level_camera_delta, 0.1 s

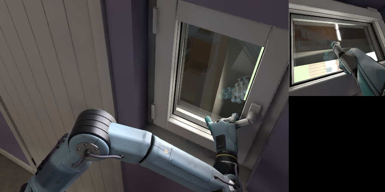R 279 752 590, 64 27 72, -47 -60 65, 0, tips 66 95 79, 22 45 63, 5 45 57, -12 44 58, -29 46 69. Camera 2205, 0 73 69, 100 1 0

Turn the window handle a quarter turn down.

R521510482487500477500t498501500i500501498m500501497r500501499l500500499
